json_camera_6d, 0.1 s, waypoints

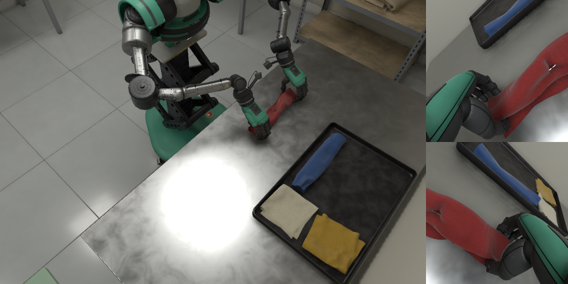R 175 -51 1287, 0 57 82, 73 56 -39, 45, tips 16 21 123, 21 80 125, 4 81 125, -12 81 121, -28 82 110. L 328 -198 1389, -1 58 81, -73 -56 40, 48, tips 15 -16 124, 21 -79 125, 4 -79 125, -13 -79 122, -28 -81 110. Base. Camera 1042, 0 -57 -82
{"right": {"position": [0.175, -0.051, 1.287], "rotation": [0.679, -0.604, 0.418, 0.734, 0.556, -0.390], "gripper": 0.045, "thumb": [0.016, 0.021, 0.123], "index": [0.021, 0.080, 0.125], "middle": [0.004, 0.081, 0.125], "ring": [-0.012, 0.081, 0.121], "little": [-0.028, 0.082, 0.110]}, "left": {"position": [0.328, -0.198, 1.389], "rotation": [-0.686, 0.588, -0.428, -0.728, -0.561, 0.395], "gripper": 0.048, "thumb": [0.015, -0.016, 0.124], "index": [0.021, -0.079, 0.125], "middle": [0.004, -0.079, 0.125], "ring": [-0.013, -0.079, 0.122], "little": [-0.028, -0.081, 0.110]}, "base": [0.000, 0.000, 0.000]}

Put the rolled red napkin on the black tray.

{"right": {"position": [0.175, -0.052, 1.287], "rotation": [0.679, -0.604, 0.418, 0.734, 0.556, -0.390], "gripper": 0.039, "thumb": [0.015, 0.022, 0.124], "index": [0.021, 0.077, 0.125], "middle": [0.004, 0.078, 0.125], "ring": [-0.012, 0.075, 0.121], "little": [-0.028, 0.078, 0.109]}, "left": {"position": [0.329, -0.199, 1.389], "rotation": [-0.690, 0.587, -0.423, -0.723, -0.565, 0.397], "gripper": 0.047, "thumb": [0.015, -0.016, 0.124], "index": [0.021, -0.078, 0.125], "middle": [0.004, -0.079, 0.125], "ring": [-0.013, -0.079, 0.122], "little": [-0.028, -0.081, 0.110]}, "base": [-0.001, 0.000, 0.001]}
